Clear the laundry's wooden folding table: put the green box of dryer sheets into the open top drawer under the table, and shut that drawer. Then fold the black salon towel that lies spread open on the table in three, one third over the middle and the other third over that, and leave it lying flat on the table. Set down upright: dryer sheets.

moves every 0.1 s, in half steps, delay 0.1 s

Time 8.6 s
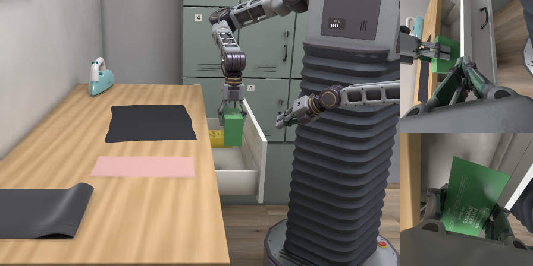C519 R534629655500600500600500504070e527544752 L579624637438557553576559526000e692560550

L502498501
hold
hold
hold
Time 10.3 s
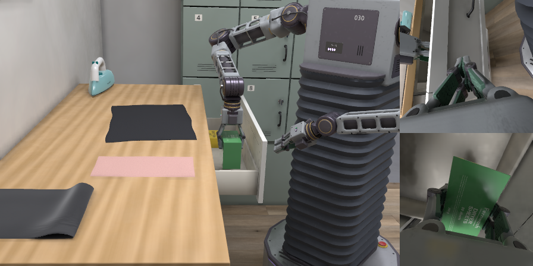C519 R534654655500600500600500504070e528568752 L579649637438557553577559526000e691583550

R502540501e499546497 L502540501e498542499
R502538501e499546497 L502540501e498542499
R503536499e499546497 L502538501e496540498
R504528500e499542497 L502530501e497536496
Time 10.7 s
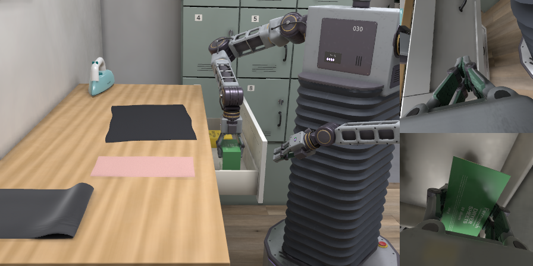C519 R533664655500600500600500504070e527577752 L579659637438557553577559526000e691592550

R503514499e498528499 L502516501e499524497
Le499510497
hold
hold
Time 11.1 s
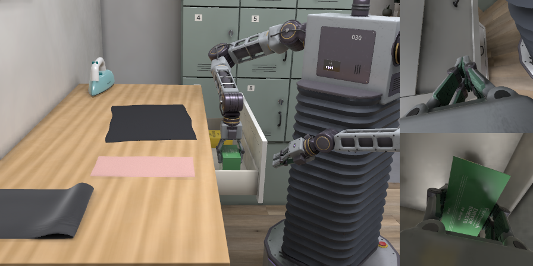C519 R534669655500600500600500504070e527583752 L579663637438557553577559526000e691598550

L504500500
hold
R502498501
R502502501 L502498501
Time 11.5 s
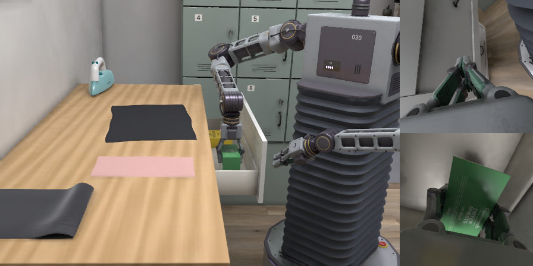C519 R533668655500600500600500504070e527583752 L579663636438557553577559526000e691598549

R502506501
R502508501
R502508501
R504506500
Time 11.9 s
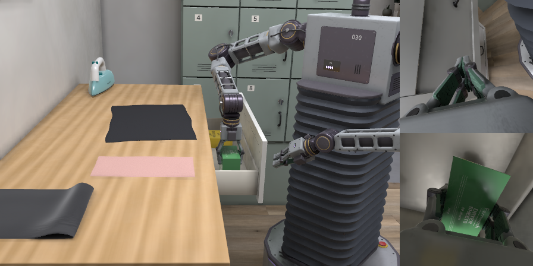C519 R533670655500600500600500504070e527584752 L579663636438557553577559526000e691598550

R504506500
R502506501
R502496501
hold
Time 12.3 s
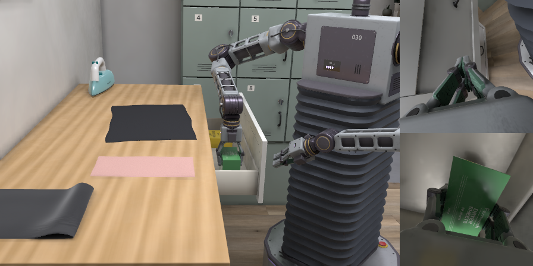C519 R534671655500600500600500504070e528584752 L579663637438557553577559526000e691598550

hold
hold
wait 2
R502496501500500500521
hold
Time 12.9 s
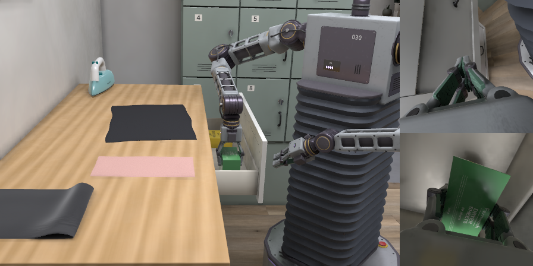C519 R534671655500600500600500504070e528584752 L579663636438557553577559526000e691598550

hold
hold
R503494499
R503480499
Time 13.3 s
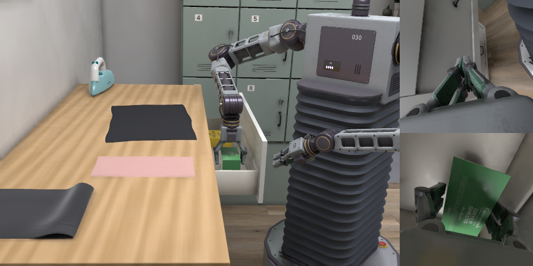C519 R533671655500600500600500504091e528584752 L579663636438557553577559526000e691598550

R503458499
R502426501
R502400501502500501500
R502382501
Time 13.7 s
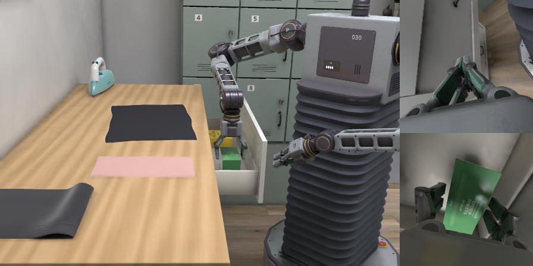C519 R534663655500600499600500504091e527581753 L579663636438557553577559526000e691598550

R502376501 L498496499
R502374501 L485496499
R503376499 L467498499
R500372500 L453498499
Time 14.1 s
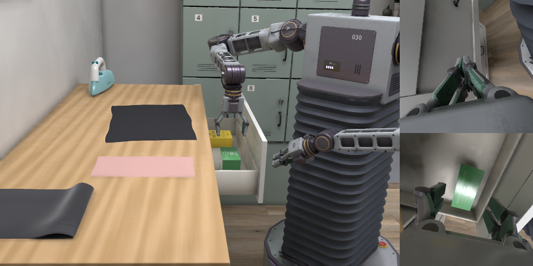C519 R534638655500600500600500504091e525571755 L577663636438557553577559526000e690598549

R494378499502496501500 L445496499499498502500
R473384495503482504500 L432496497496494503500
R449404490502466505504 L424498495496492504500
R427438486502450510500 L411496495495492506500
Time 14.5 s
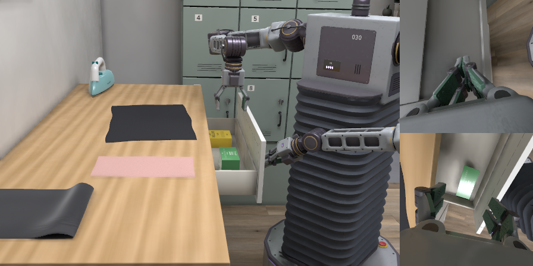C519 R531613655498600500600502510091e523567754 L566663636437558552576559526000e681600552

R412468483503442513504e489502477 L406496495492490507500
R406486482504440513500e489490481 L406496495492490507500e442524536
R408488483504438513500e490488484 L409494495492488507500e441520537
R408488483504438513500e491486487 L409494495491488509500
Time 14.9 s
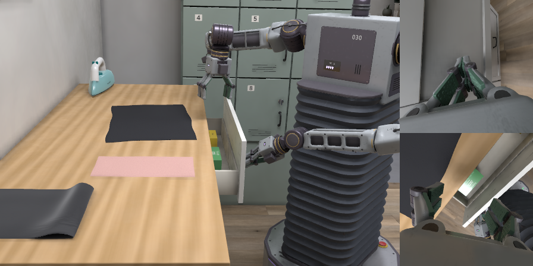C519 R516604652492600500590507542097e521566750 L550664636433558546573562528000e669605559

R408488483506438514500e490490479 L409492495491490509500
R408488483507438517500e490488479 L409492495491490509500
R408490483510438516500e490494479 L411492494491490509500
R406488482512438517500e489500472 L416490494494492508500
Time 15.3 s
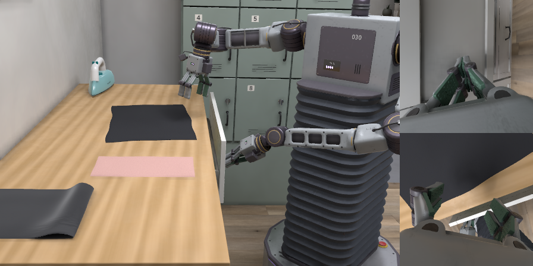C519 R494602648482598499557511581096e519563747 L529664636427558536568567530000e657608568

R404488481512438517500e488498470 L422490495495496506500
R404488481513438518500e489498472 L432490493497498505500
R403488483513438518500 L443490494
R423490484513448515500 L464490495
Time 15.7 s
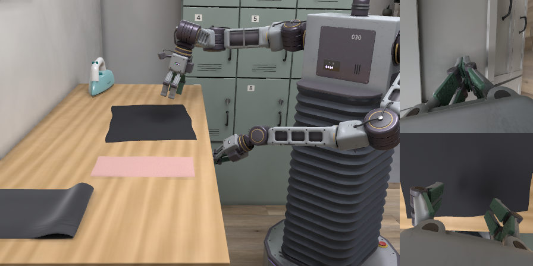C519 R473601645472596498515507599096e517562742 L513664635424557531565570531000e646607576

R449492490508466511500 L484490496
R474494494504482506500
R492494498500492504500
L498492499498500504500
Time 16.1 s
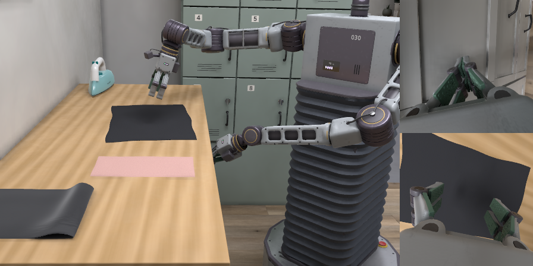C519 R461600643467594496487500599097e516563738 L509664635424557531565570531000e642605577

L498492499
R502498501
hold
L496492498
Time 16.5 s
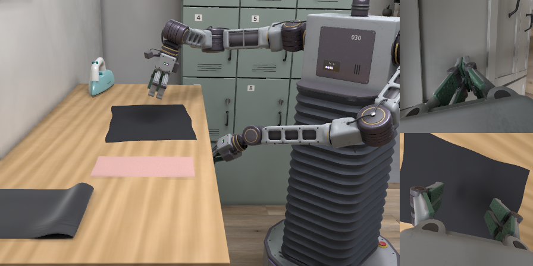C519 R460600643466594495486500599096e516563738 L509664635424557531564570531000e642606578

L495492497
L494492499
L492492498
L492492498
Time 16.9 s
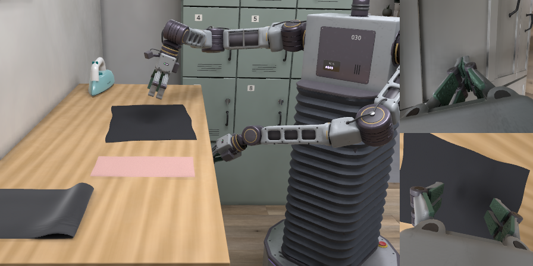C519 R460600643466594495486500599097e516563739 L508664635424557531564570531000e641605578

L492492498
L494492499
L494492499
L494492499
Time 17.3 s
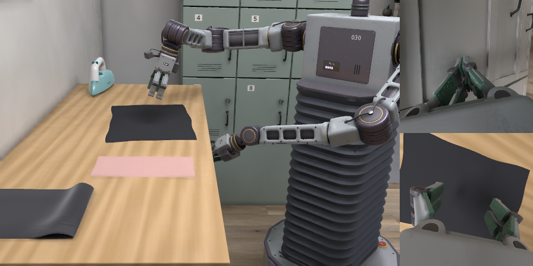C519 R460600643466594495486500599097e516563739 L507664635424557531564570531000e640605578

L494494499
L494494499
L494492499
L494492499
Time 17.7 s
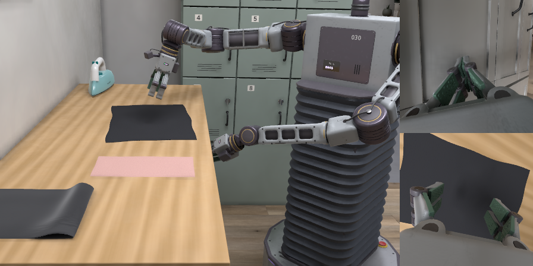C519 R460600643466594495486500599097e516563739 L506664635423557531564570531000e639604579

L492494498
L490494497
L503496499499500502500
hold
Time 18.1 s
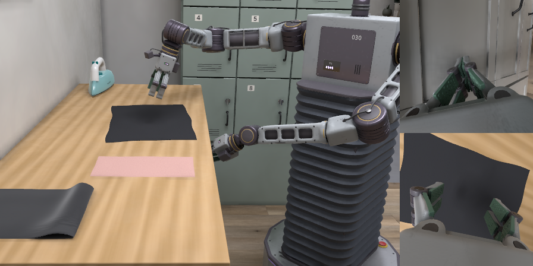C519 R461600643466594495486500599097e516563739 L506664635424557530564570531000e639604579

hold
L502496501
hold
hold
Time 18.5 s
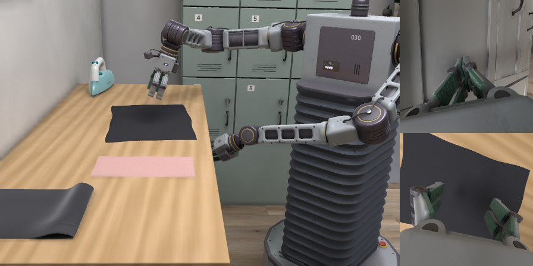C519 R460600643466594495486500599097e516563738 L506664635423557530564570531000e639605579

R504506502 L503494499501502503500
R504520502
R504544502
R504562500
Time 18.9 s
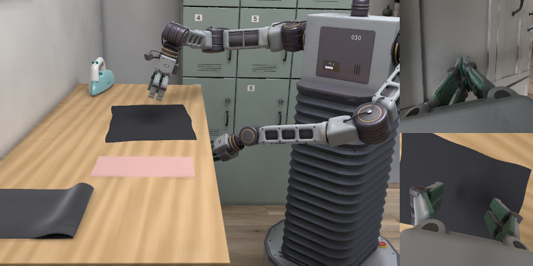C519 R460602643466594495486500599096e516563739 L506664635423556531564571531000e639604579

R504572500
R504568502
R504552502
R504530502
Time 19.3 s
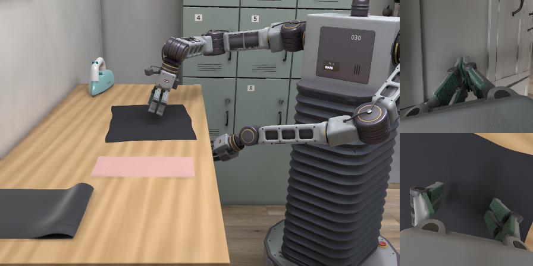C519 R460617643466594495486500599097e517566740 L506664635423556531564571531000e639604579

R504512500
hold
hold
hold
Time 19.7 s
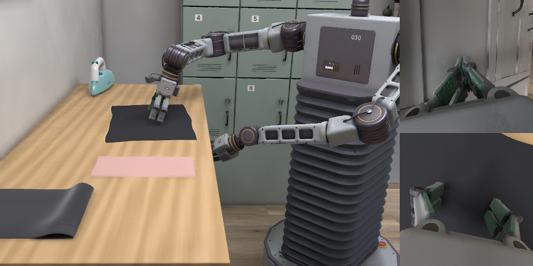C519 R461622643466594495486500599097e517567740 L506664635423556531564571531000e639604579

hold
hold
R502494501
hold
hold
R503496499
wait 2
R502498501
R502502501
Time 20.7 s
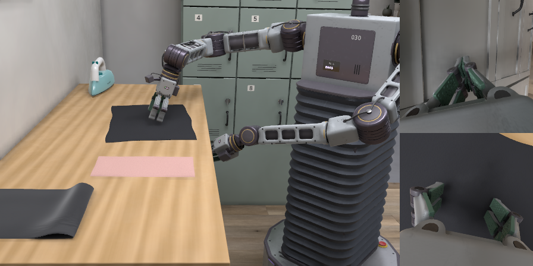C519 R461621643466594495486500599097e517567740 L506664635423556531564571531000e639604579

R504506502
R504506500
R503504499
R503504499
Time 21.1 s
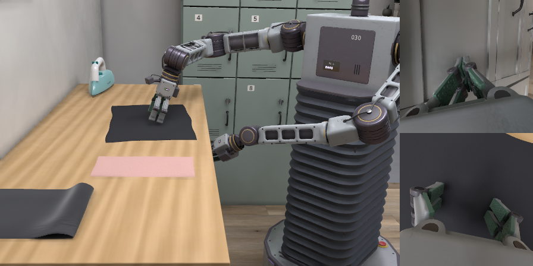C519 R461623643466594495486500599097e517568740 L506664635423556531564571531000e639604579

R502504501
R502496501
hold
hold
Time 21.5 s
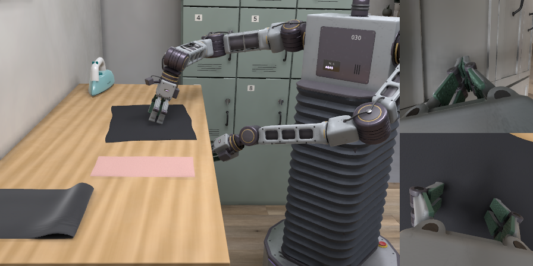C519 R461624643466594495486500599097e517568740 L506663635423556531564571531000e639604579

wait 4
R504498502
hold
R504500502
hold
hold
R503502499
R506502492
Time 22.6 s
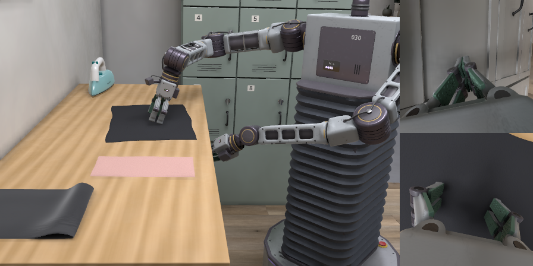C519 R461624643466594495486500599097e517568740 L506663635423556531564571531000e639604579

R513500479
R523500458500504500500
R531500437500506500500
R535500426500508500500
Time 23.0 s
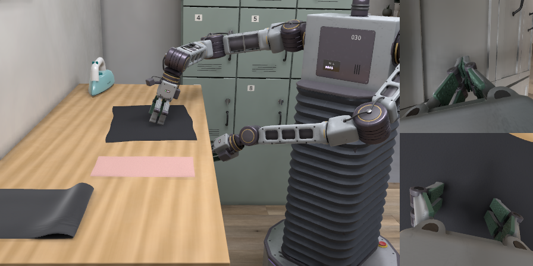C519 R462624639466594496487500599097e517569737 L506663635423556531564571531000e639604579

R537500422500508500500
R539500423499508502500
R538500425499508502500
R529500443497506501500
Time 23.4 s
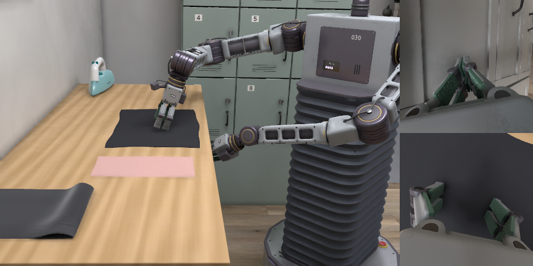C519 R469624624466594498492499600097e514574722 L506663635423556531564571531000e639604579

R522500460498504499500
R513500479
R507500490
hold
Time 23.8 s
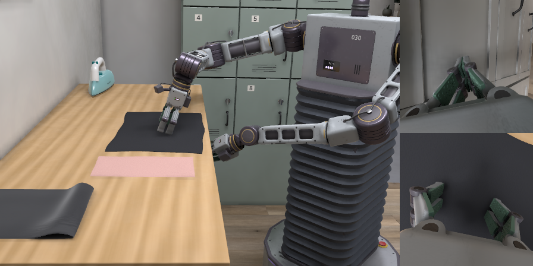C519 R473624615466594499496500600097e514576714 L506663635423556531564571531000e639604579

hold
R504496497 L520494501
R503490495 L540490500500500500500
R500482491 L571484497503498499500
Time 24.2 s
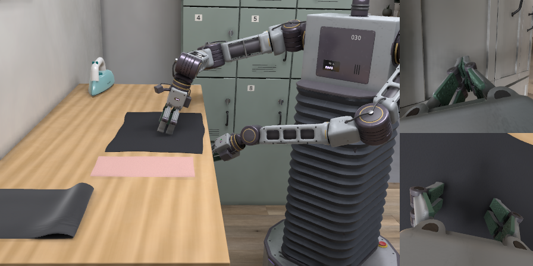C519 R473624615466594499496500600097e514576714 L507663635423556531564571531000e641605578

R497470492 L590472489504496497500
R495460488499500502500 L582450461509488496500
R491454482 L559428431518480491500
R483456471499500506500 L538416412521474488500
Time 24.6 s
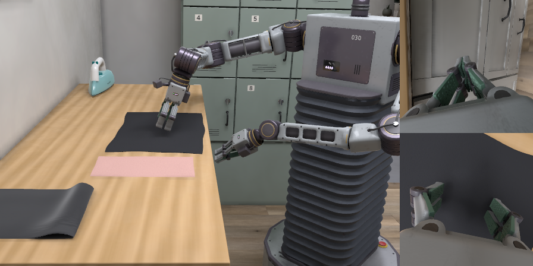C519 R472618612466594498496500600097e514574712 L524655629423557528563567538000e656610570

R475460461499502511497 L529412407522472487500e539466450
R470472453500502513500 L523412404524472488500
R467482450500500518500 L520408403523472489500
R468490448499500520500 L514410404523472489500
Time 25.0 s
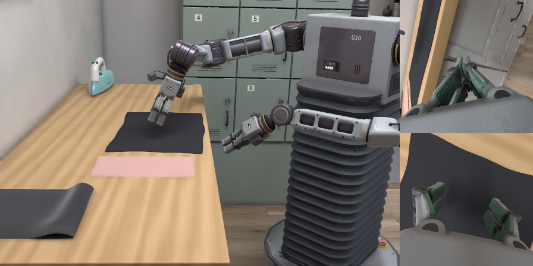C519 R465611604459591499497500600093e514572703 L529638609423560523559553561000e666604559

R466492447498502521500 L509406402523470489500
R466494447498502521500 L506410403522470491500
R466494447499500520500 L503412405523470494512
R465492444497500519497 L486416408526468493500
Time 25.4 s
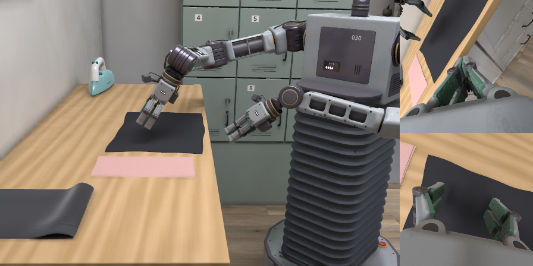C519 R457611592447585499498499600093e516571692 L530619588423562516547538580000e670597553

R466492447496502521500 L469428415527464491533
R466494447498502521500 L447448436526464493500
R466494447498500521500 L434476462522468496531
R469494451497500519500 L428494484520472496500
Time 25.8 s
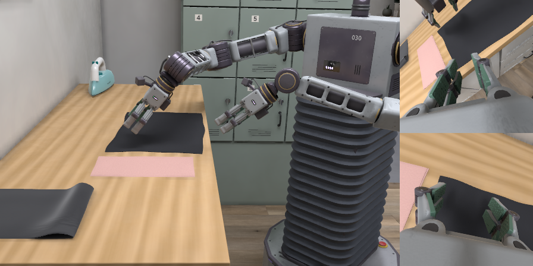C519 R450610582437578500499500600091e519570679 L523607573424564510529521593033e664592552

R472494457498500517500 L427504495517474497535
R479492465499500515500 L427508499515476496500
R485494472498500513497 L427508499514476498524
R491496482498500508500 L439506501512480499500
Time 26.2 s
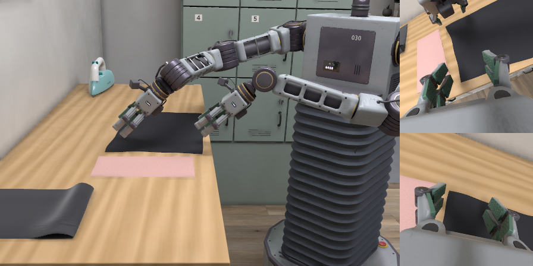C519 R443609572428569500499500600091e525568667 L505608570425566504509505599079e649590559

R496494491499500506500 L455506500509486500500
R500494496 L477502502504492500500
hold
hold
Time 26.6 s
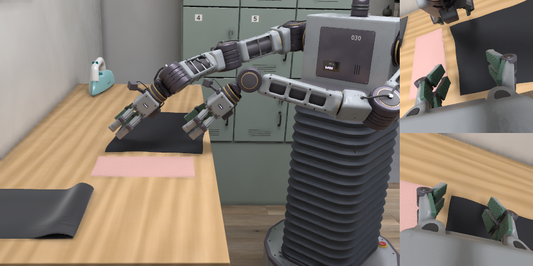C519 R441609570425566500499500600087e528567662 L497609571426567501500499600088e639587565

L504498500
hold
hold
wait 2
R507496504 L506494501
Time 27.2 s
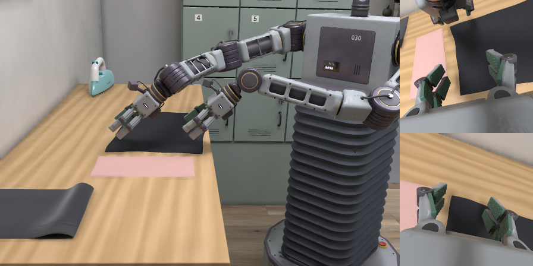C519 R441609570425566499499500600087e528567662 L497609570425567500500500600088e639588565

L506492501
R504496504
hold
hold
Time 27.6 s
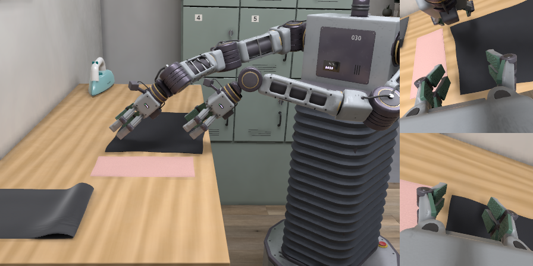C519 R442609570425566499499500600087e527568663 L497609571425566500500500600088e639588565

R501512503500500500486 L504514500500500500485
R497528505500500500476 L505530498500500500475
R496538504 L505540498
R498536504 L505538498
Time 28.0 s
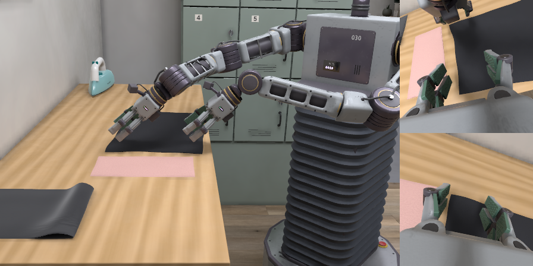C519 R441611570425567499499500600077e528569662 L497611571425567500500500600082e640589565

R501530503 L506532501
R503520504 L504522500
R505510503 L504510502
R505502503
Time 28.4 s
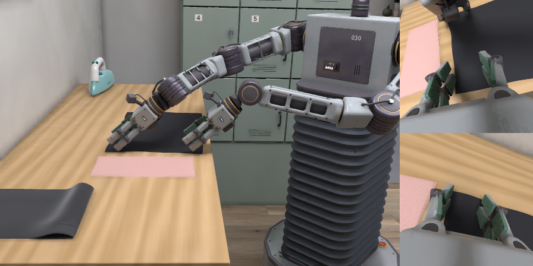C519 R440619571425566499499500600064e530571661 L498619570425567500500500600063e641592566

hold
hold
L503498499
R505504503 L503500499
L503504499
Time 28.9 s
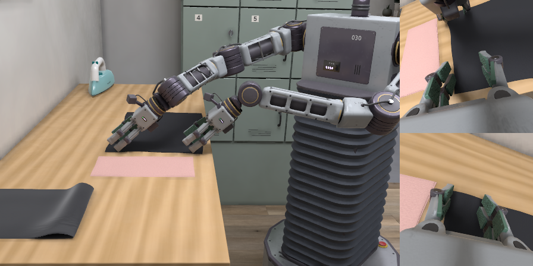C519 R440619571425566499499500600064e530571661 L498620570425567500500500600063e641592566

R505506503 L502508501
L504508502
L504510502
R504508502
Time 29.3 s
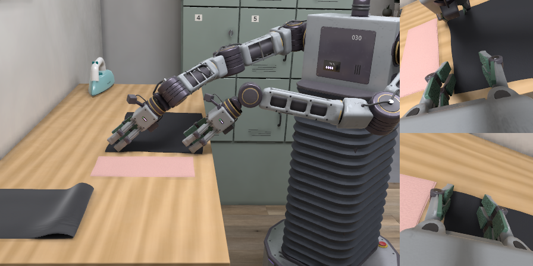C519 R440619571425566499499500600064e530571661 L498620570425566500500500600064e641592567

hold
hold
R504508504499500497490 L502510501503500499490
R503508508 L502510505
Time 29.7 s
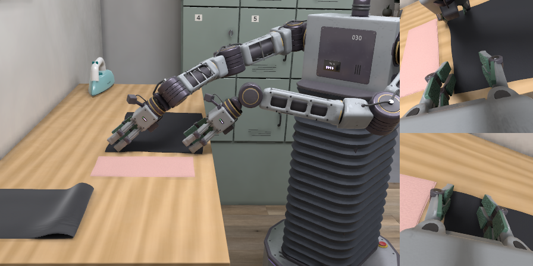C519 R440619571425566499499500600064e530571660 L498620570425566500500500600064e641592567

R503508513500500500490 L504510511501500498490
R502508514500500500490 L504510515501500498490
R501510516501500498490 L504510515504500497490
R500510518499500497490 L504510515504500497490
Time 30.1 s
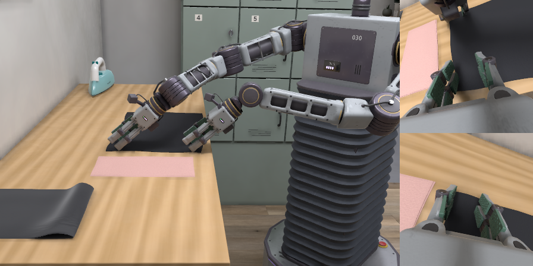C519 R440619572425566499499500600048e528572663 L498620572424565500500501600046e641593567

R500510518501502498490 L504510515501500498490
R499510520501502498490 L504510515501500498490
R498508517500500500490 L504510515504500497490
R498508517500500500490 L504510515502500496490
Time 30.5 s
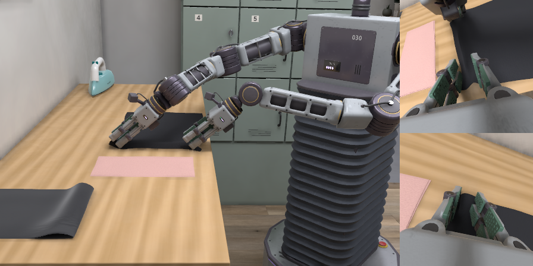C519 R440619574425566499499500600033e526573666 L498620574424565500500501600032e641593567

R496508518500500500490 L504510515502500496490
R496508518500502500490 L504510515501500498490
R495508520501502498492 L504510513501500498492
R498508513501500498494 L504508511501500498494
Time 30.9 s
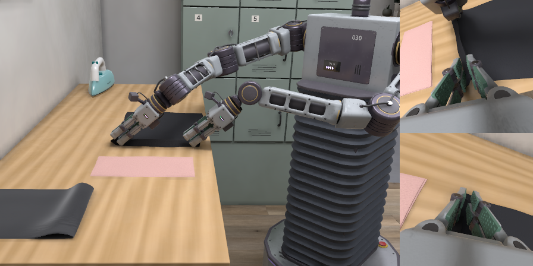C519 R440619577425566499499501600012e524573670 L498620577424565500500500600013e641594568

L504508506502500496495
L504508504504500497495
hold
L504508500501500498500
